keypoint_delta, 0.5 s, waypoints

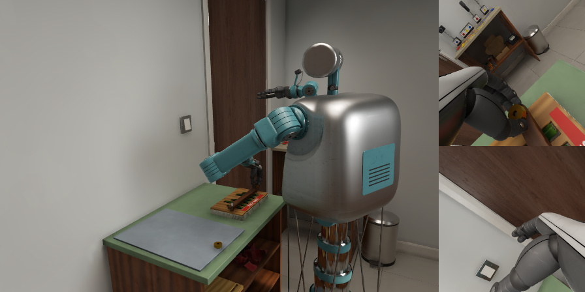R 208 108 1525, -98 3 -17, -16 23 96, 96, tips 15 -12 123, 21 106 124, 4 106 125. L 157 543 1439, -1 100 -1, -58 -1 -81, 22, tips 16 -28 124, 24 -64 125, 7 -66 125. Base. Camera 615, -1 23 97, 100 4 0

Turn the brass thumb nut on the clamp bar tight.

R500500500 L500500500498501537504500464t500488497i499506498m500504499 B500500500
